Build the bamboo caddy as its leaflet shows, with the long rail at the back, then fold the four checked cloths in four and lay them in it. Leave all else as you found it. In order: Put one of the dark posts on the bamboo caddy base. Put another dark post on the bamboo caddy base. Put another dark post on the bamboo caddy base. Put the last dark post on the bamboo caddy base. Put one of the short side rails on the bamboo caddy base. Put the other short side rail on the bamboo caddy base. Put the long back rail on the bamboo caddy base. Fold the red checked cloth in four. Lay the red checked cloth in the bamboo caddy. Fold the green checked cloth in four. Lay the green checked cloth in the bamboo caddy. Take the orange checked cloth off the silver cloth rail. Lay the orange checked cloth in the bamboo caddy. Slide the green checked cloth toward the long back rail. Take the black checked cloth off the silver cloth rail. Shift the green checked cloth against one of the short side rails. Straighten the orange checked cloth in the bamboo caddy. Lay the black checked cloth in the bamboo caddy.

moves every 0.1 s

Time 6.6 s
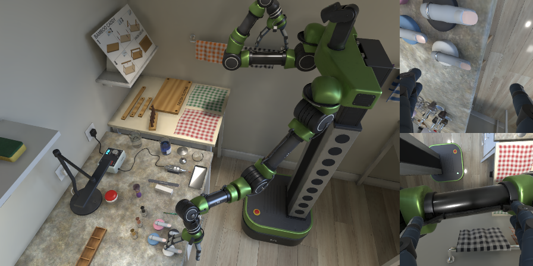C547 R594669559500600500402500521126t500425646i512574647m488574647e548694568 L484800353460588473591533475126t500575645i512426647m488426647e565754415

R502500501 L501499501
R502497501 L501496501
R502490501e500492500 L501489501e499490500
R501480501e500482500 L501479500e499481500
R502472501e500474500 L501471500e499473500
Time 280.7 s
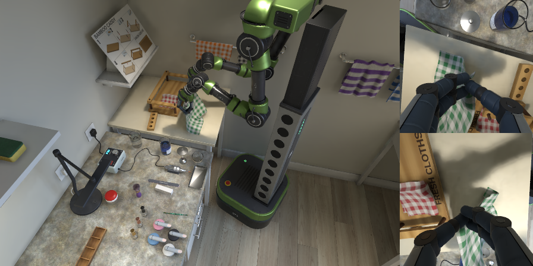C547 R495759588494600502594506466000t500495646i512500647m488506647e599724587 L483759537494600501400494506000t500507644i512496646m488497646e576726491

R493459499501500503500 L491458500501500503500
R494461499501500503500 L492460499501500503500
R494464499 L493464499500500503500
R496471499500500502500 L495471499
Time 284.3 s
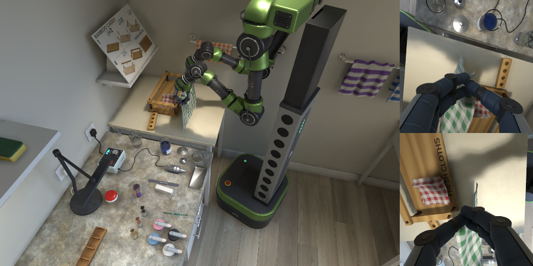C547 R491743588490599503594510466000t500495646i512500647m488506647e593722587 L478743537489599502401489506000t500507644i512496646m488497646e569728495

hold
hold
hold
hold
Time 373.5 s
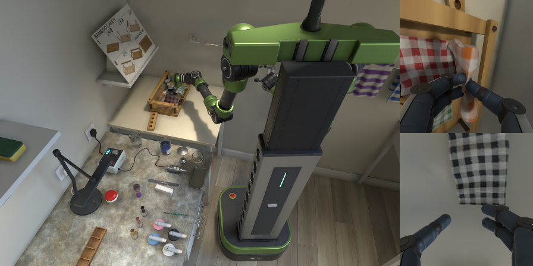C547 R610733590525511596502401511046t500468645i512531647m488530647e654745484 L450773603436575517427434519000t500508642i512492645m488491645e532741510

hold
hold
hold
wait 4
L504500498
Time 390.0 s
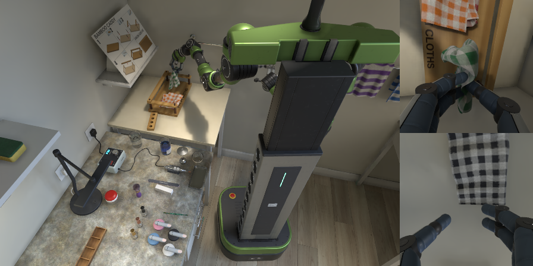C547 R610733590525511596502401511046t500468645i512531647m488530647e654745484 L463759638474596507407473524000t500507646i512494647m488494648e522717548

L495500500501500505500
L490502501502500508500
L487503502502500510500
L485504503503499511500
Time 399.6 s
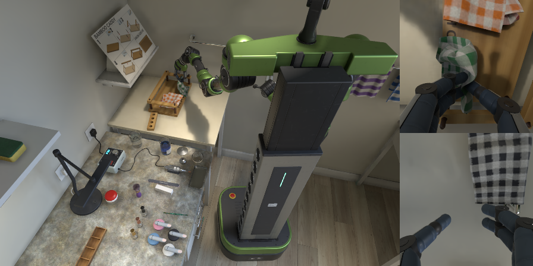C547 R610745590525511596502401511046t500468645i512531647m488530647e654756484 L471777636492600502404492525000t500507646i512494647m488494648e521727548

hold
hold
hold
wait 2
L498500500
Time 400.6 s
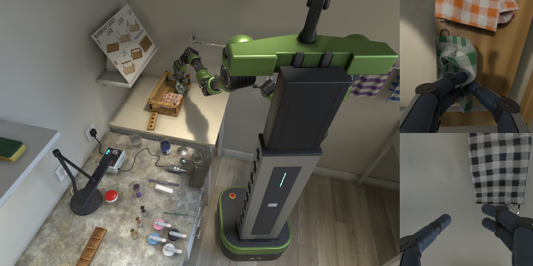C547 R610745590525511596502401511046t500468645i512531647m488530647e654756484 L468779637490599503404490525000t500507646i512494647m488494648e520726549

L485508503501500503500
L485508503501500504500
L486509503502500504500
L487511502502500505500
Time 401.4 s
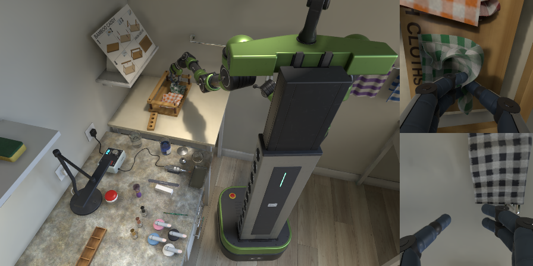C547 R610745590525511596502401511046t500468645i512531647m488530647e654756484 L459786639481598506405481525000t500507646i512494647m488494648e517722552

L489514502501500506500
L490514502502500507500
L490513502502500507500
L491512501502500507500
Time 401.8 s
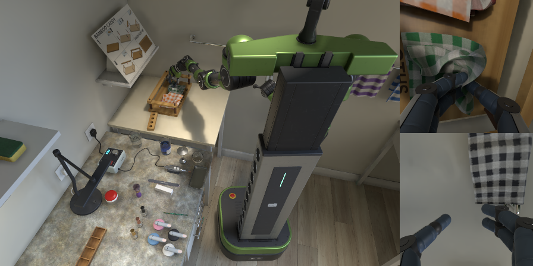C547 R610745590525511596502401511046t500468645i512531647m488530647e654756484 L455791640474596507407474524000t500507646i512494647m488494648e516719554

L492510501502500506500
L493507501502500505500
L495505500501500504500
L497502500
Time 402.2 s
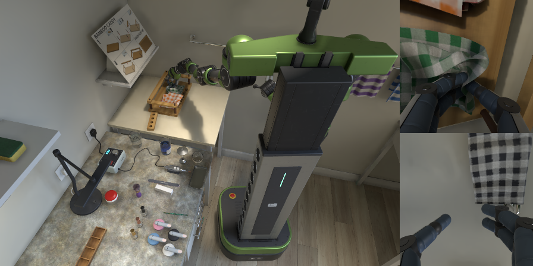C547 R610745590525511596502401511046t500468645i512531647m488530647e654756484 L452793641470595508408469524000t500507646i512494647m488494648e515714557

hold
hold
hold
hold
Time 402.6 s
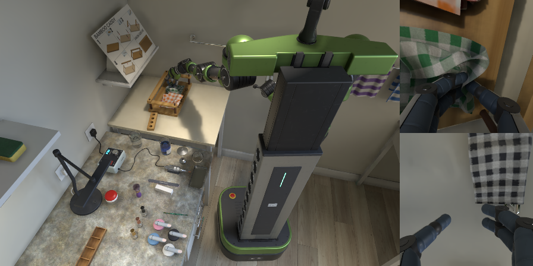C547 R610745590525511596502401511046t500468645i512531647m488530647e654756484 L452794642469595508408468524000t500507646i512494647m488494648e514710559

hold
L503499497t500482491m500516492
L506497496t500487493i500510495m500512494
L508496496t500501497i500498498m500498497
L508495496t500501499i500499499m500498498
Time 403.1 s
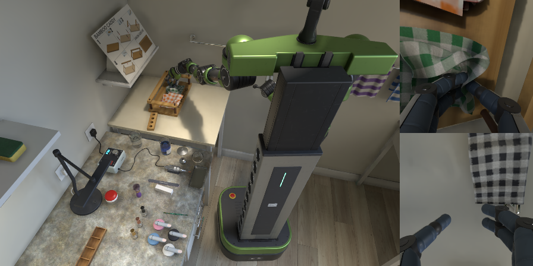C547 R610745590525511596502401511046t500468645i512531647m488530647e654756484 L453794641469595508408468524000t500508645i512493647m488494647e515714557

L508493496t500511500i500489500m500489499
L508490496500500498500t500508501i500493501m500492500
L508485496499500497500t500513500i500487500m500487500
L508480497499500495500t500504500i500496500m500495500
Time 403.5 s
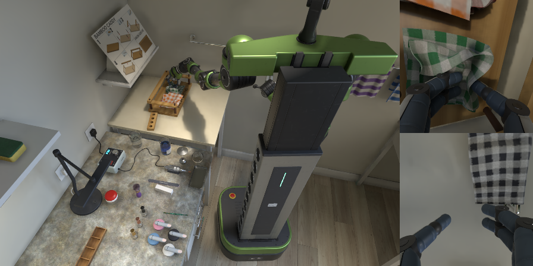C547 R610745590525511596502401511046t500468645i512531647m488530647e654756484 L455792641470595508408469524013t500516645i512486647m488486646e517720554

L510474496498500493500t500506500i500494500m500494500
L513469495498500490500t500503500
L517465494497501488500
L519465494497501488500
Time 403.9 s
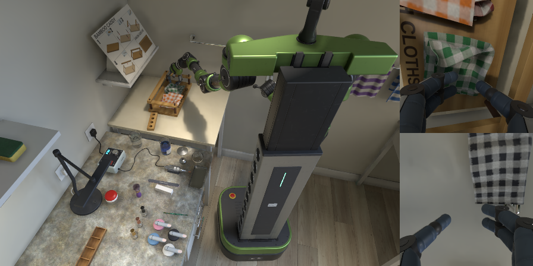C547 R610745590525511596502401511046t500468645i512531647m488530647e654756484 L458783639479598506406478524027t500523645i512479647m488479646e518723551

L515472495498501491500
hold
hold
hold
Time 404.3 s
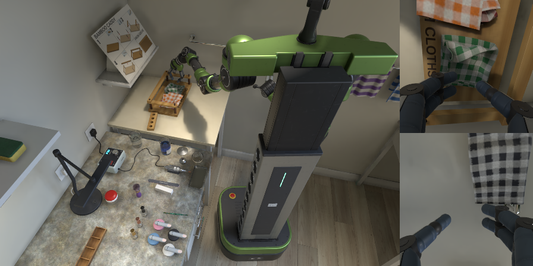C547 R610745590525511596502401511046t500468645i512531647m488530647e654756484 L462777638486599504404486526028t500523645i512478647m488478646e518724550

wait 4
L501498499
hold
hold
L502501500t500498500i500502500m500501500
L503504500499500499500t500495499i500504499m500503500
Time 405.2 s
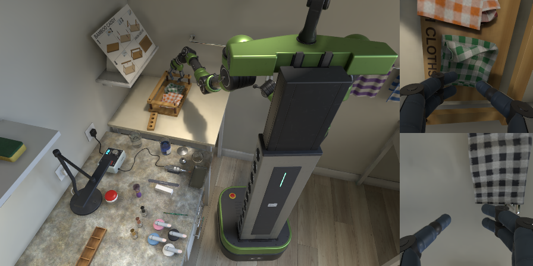C547 R610745590525511596502401511046t500468645i512531647m488530647e654756484 L462777638487599504404486526026t500522645i512479647m488479646e518724550

L503508501499499498500t500499500i500501500m500500501
L503511502499499497500t500496499i500504499m500503499
L503513503499499497500t500498500i500503500m500503500
L504515503499500497500t500496500i500504500m500505500
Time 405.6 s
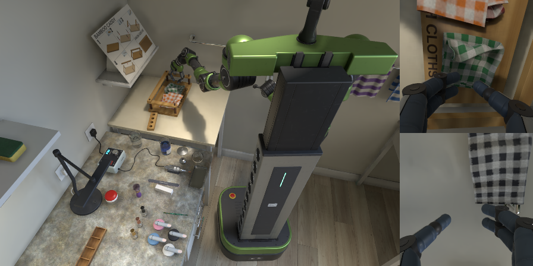C547 R610745590525511596502401511046t500468645i512531647m488530647e654756484 L463780639489599503404489525020t500519645i512482646m488481646e517721552

L504515503499500497500t500497501i500504501
L504515504499500497500t500497500i500504500m500504500
L504516503499500497500t500496500i500505500m500505500
L504517503499500497500t500496500i500505500
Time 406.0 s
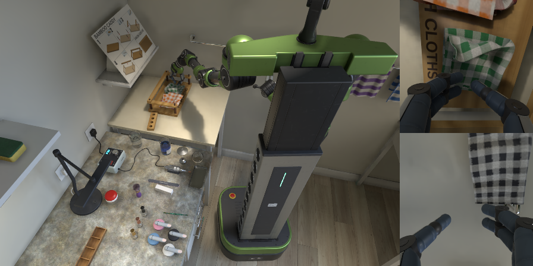C547 R610745590525511596502401511046t500468645i512531647m488530647e654756484 L464786641493600501403493525010t500514645i512488647m488487646e516717556

L504518502t500496500m500505500
L503518501500500498500t500499499i500502499m500502499
L502517498t500494498i500505498m500505498
L500515494t500496500i500505500m500504500
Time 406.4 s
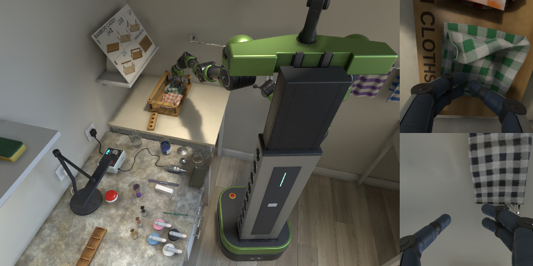C547 R610745590525511596502401511046t500468645i512531647m488530647e654756484 L464792642495600501403495525001t500510644i512492646m488491645e514710560

L498510488t500498501i500503501
L497505483t500498501i500503501m500502501
L496501479t500497501m500503501
L496498477t500496499i500504499m500503499
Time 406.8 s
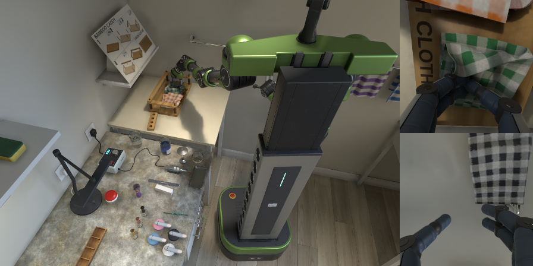C547 R610745590525511596502401511046t500468645i512531647m488530647e654756484 L463795637495600501403495525000t500507645i512495647m488494647e514716555

L496496477t500491495i500509496m500508496
L496495477t500486492i500513494m500512494
L496495478
L496496478i500510495m500509496
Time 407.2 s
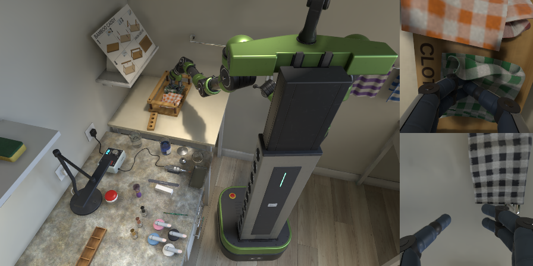C547 R610745590525511596502401511046t500468645i512531647m488530647e654756484 L462794631495600501403495525000t500504643i512498646m488498645e516726547

L496497480t500489495
L497498481
L497499484
L498499488
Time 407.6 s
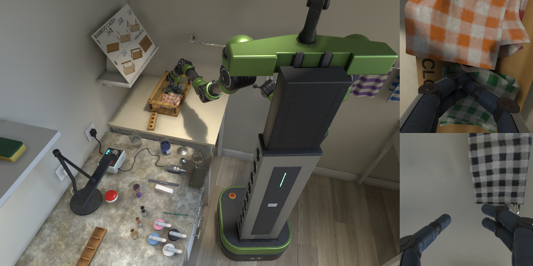C547 R610745590525511596502401511046t500468645i512531647m488530647e654756484 L460793625495600501403495525000t500503643i512498646m488498645e516731542

L499499492
hold
hold
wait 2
L502496500t500491495i500508496m500507497
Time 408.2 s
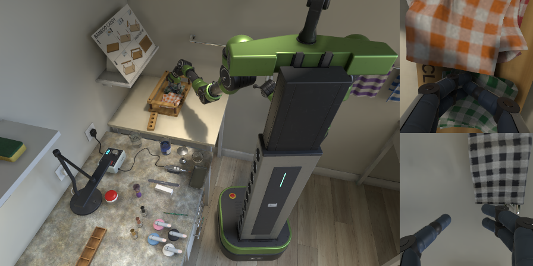C547 R610745590525511596502401511046t500468645i512531647m488530647e654756484 L460793624495600501403495525000t500503644i512498646m488498645e516732541

L502492501t500497498i500502498m500501499
L504488503t500507501i500492500m500492501
L504484504t500507502i500492501m500493501
L506482505t500511502i500488501m500489501
